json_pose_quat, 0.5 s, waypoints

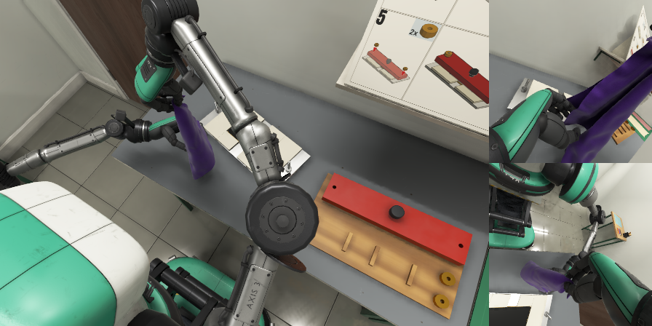R 476 123 309, 31 2 -95, -75 62 -23, 0, tips 16 43 123, 21 55 125, 4 52 125, -12 48 122, -28 51 109. L 487 132 113, -8 -95 -30, -100 9 0, 29, tips 15 -25 124, 21 -69 125, 4 -70 126, -13 -70 121, -27 -72 109. Base. Camera 250 -245 783, 33 31 -89, 52 -85 -10
{"right": {"position": [0.476, 0.123, 0.309], "rotation": [0.147, -0.434, 0.887, -0.058], "gripper": 0.000, "thumb": [0.016, 0.043, 0.123], "index": [0.021, 0.055, 0.125], "middle": [0.004, 0.052, 0.125], "ring": [-0.012, 0.048, 0.122], "little": [-0.028, 0.051, 0.109]}, "left": {"position": [0.487, 0.132, 0.113], "rotation": [0.435, 0.544, -0.596, 0.400], "gripper": 0.029, "thumb": [0.015, -0.025, 0.124], "index": [0.021, -0.069, 0.125], "middle": [0.004, -0.070, 0.126], "ring": [-0.013, -0.070, 0.121], "little": [-0.027, -0.072, 0.109]}, "base": [0.000, 0.000, 0.000]}

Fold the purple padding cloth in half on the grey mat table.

{"right": {"position": [0.475, 0.123, 0.309], "rotation": [0.144, -0.433, 0.888, -0.056], "thumb": [0.017, 0.056, 0.118], "index": [0.020, 0.045, 0.121], "middle": [0.004, 0.048, 0.123], "ring": [-0.012, 0.049, 0.122], "little": [-0.027, 0.051, 0.109]}, "left": {"position": [0.487, 0.131, 0.117], "gripper": 0.018, "thumb": [0.015, -0.030, 0.124], "index": [0.021, -0.063, 0.125], "middle": [0.004, -0.062, 0.125], "ring": [-0.013, -0.063, 0.121], "little": [-0.028, -0.064, 0.109]}}
